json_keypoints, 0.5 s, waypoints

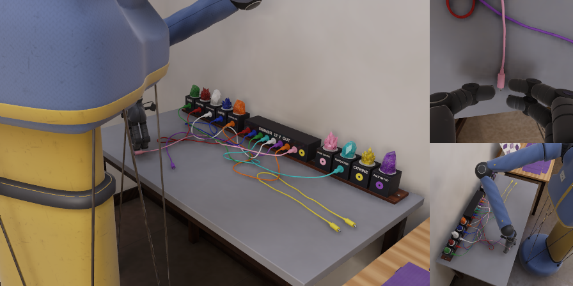R 481 111 36, 1 0 -100, -66 -75 -1, 18, tips 0 -21 159, 15 19 160, -15 19 160. Base. Camera -837 -649 723, 86 30 -41, 34 -94 2
{"arm": {"points": [480.1, 110.3, 156.1, 493.3, 124.7, 36.2, 468.2, 96.4, 36.0], "thumb": [0.0, -21.2, 159.1], "index": [15.2, 19.2, 160.2], "middle": [-15.2, 19.1, 160.4]}, "base": [0.0, 0.0, 0.000]}

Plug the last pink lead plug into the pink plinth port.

{"arm": {"points": [495.4, 99.2, 131.4, 508.8, 113.4, 11.5, 483.1, 85.8, 11.3], "thumb": [0.0, -21.9, 158.9], "index": [15.2, 19.8, 160.4], "middle": [-15.2, 19.0, 160.5]}}
